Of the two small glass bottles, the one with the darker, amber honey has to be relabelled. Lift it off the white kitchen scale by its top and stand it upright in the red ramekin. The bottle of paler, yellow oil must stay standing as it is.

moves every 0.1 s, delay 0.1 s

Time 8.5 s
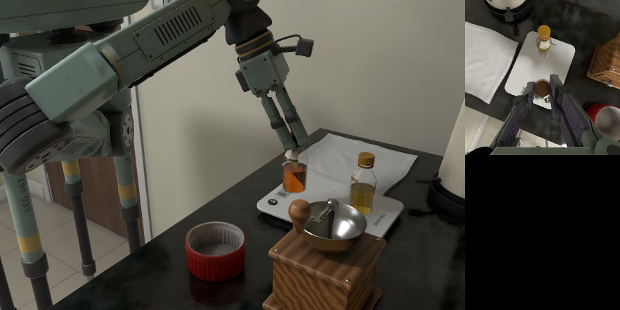C525 R523567421542590486467500405024e431547379

R470477467500517500500e471494504
R467485463499517500500
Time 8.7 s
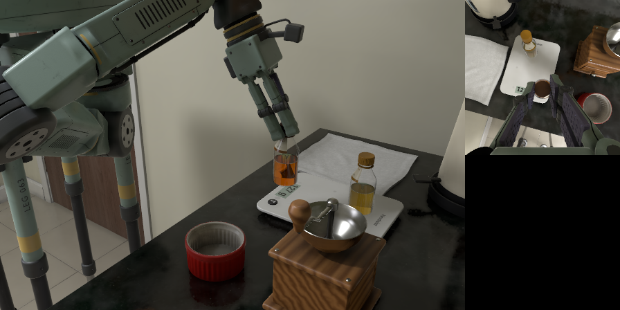C525 R516562414540590481455501410024e424546380

R466492461499517500500
R464498459500518501500
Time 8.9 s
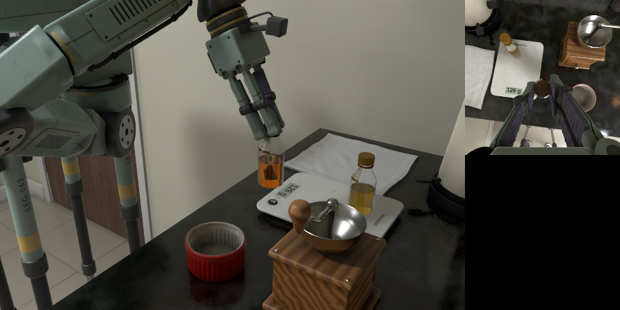C525 R509560405537589475444500417024e416547381

R466503461500518500500
R470508466499516500500e461500512
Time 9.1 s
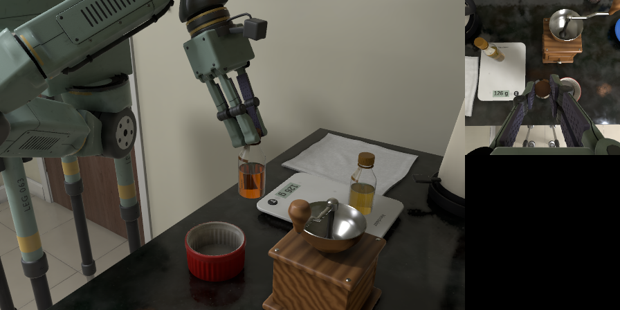C525 R501561397534589471434501425024e408548382

R474512471499514501500e464497514
R481514480500511501500e476501509
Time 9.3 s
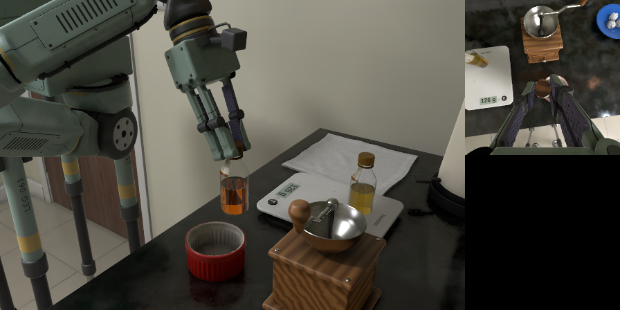C525 R495563390530589467426500433024e400548385

R488514487500508500500
R494508494500504500500
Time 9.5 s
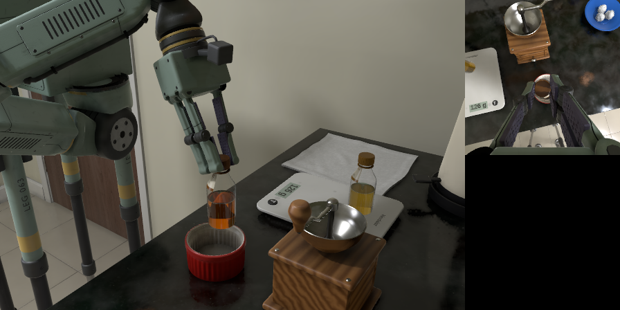C525 R493566387528589465422500438024e396549386

hold
R500500500
